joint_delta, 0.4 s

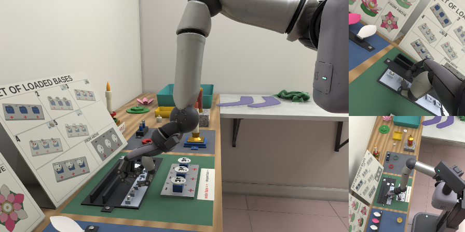R joints 111 8 17 110 6 40 -4, 496 -45 27, 9 27 -96, 99 -9 7, 8, tips 14 25 91, 15 54 92, 6 36 62, -8 34 55. Torso joints 813. Base. Camera 304 532 353, 16 -96 -25, -99 -16 -1

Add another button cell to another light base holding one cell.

R494498501492501499501500t500500500i499500501m500500500r500500499 B500500500
